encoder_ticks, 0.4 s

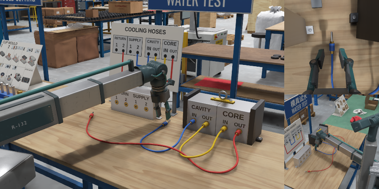R joints -60 95 153 171 3 -81 -13, 458 731 58, 8 24 -97, 96 -29 0, 38. Torso joints 567. Base. Camera 812 -577 610, -31 90 -32, 95 32 -1
1366,3131,153,171,2085,1130,1897,38,567,0,0,2048

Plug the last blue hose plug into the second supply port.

1364,3099,156,174,2083,1162,1905,38,567,0,0,2048
